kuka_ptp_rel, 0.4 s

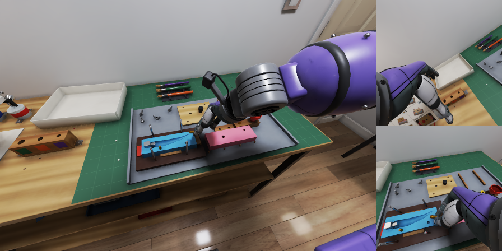R joints 139 60 -115 140 60 -63 131, 430 -112 104, 0 56 -83, 82 -47 -32, 0, tips 14 36 125, 16 54 126, 6 45 65, -10 42 58. L joints 141 75 -73 106 87 -93 30, 477 352 328, 0 0 -100, -100 0 0, 96, tips 15 12 123, 21 -106 124, 4 -106 125, -13 -107 122. Torso joints 385. Base. Head -14 48. Camera 177 -19 423, 65 -16 -74, -24 -97 0

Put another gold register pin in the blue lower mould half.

R: PTP_REL {A1 3.68, A2 -27.46, A3 0.24, A4 -13.70, A5 18.07, A6 -21.48, A7 -4.65}
L: PTP_REL {A1 0.83, A2 0.36, A3 -1.86, A4 0.45, A5 0.11, A6 0.88, A7 0.21}
SET_torso({t1 3.6})
